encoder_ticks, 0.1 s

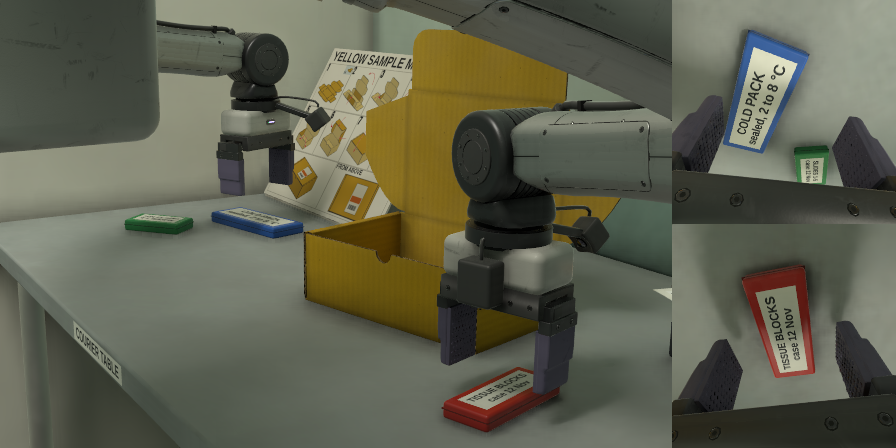R joints 66 30 -95 110 64 -82 71, 416 -82 41, 0 0 -100, 21 -98 0, 81. L joints 55 57 -56 60 73 -83 -73, 557 567 77, 0 -1 -100, -95 -32 0, 94. Torso joints 357. Base. Camera -137 -636 336, 55 80 -23, 82 -57 0
2795,2393,971,3304,2779,1115,2854,81,2670,2692,1406,2733,2876,1100,1223,94,357,0,0,2048

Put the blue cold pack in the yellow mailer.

2795,2393,971,3304,2780,1115,2854,81,2693,2656,1399,2623,2871,1117,1050,94,357,0,0,2048
